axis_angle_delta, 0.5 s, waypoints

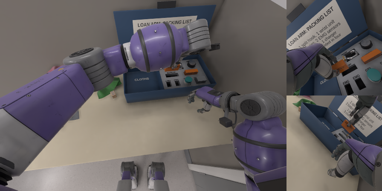R 359 -237 843, 1 0 -100, 90 43 1, 38, tips 15 20 125, 24 74 125, 6 73 126, -10 40 66. L 541 -142 913, 0 0 -100, -99 -15 0, 17, tips 15 -32 124, 24 -64 126, 6 -64 125, -10 -42 56. Base. Head 0 60. Camera 156 -3 1285, 50 0 -87, 0 -100 0

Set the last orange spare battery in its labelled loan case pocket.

right position: 0.0 0.2 0.0; rotation: -0.98 0.19 -0.02 0.2; gripper: 3.8; thumb: 0.0 -0.1 0.0; index: 0.0 0.0 0.0; middle: 0.0 0.0 0.0; ring: 0.0 0.1 -0.1
left position: 0.0 0.2 0.0; rotation: -1.00 -0.03 0.04 0.2; gripper: 0.2; thumb: 0.2 -1.6 -0.5; index: -0.1 0.8 -0.2; middle: -0.1 0.8 -0.3; ring: 0.0 0.0 0.0
base: 0.0 -0.7 -0.5
